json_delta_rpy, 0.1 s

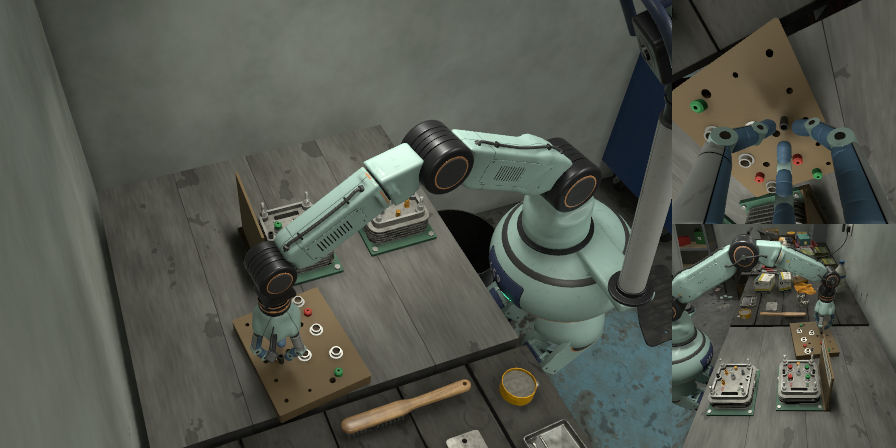R 613 91 71, -2 0 -100, 62 -79 -1, 22, tips 0 -19 147, 16 10 147, -16 10 147. Base. Camera 791 885 1287, -24 -64 -73, -94 34 1

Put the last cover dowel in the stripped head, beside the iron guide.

{"arm": {"position": {"x": 0.4, "y": 0.3, "z": -0.1}, "grip": 0.16}}
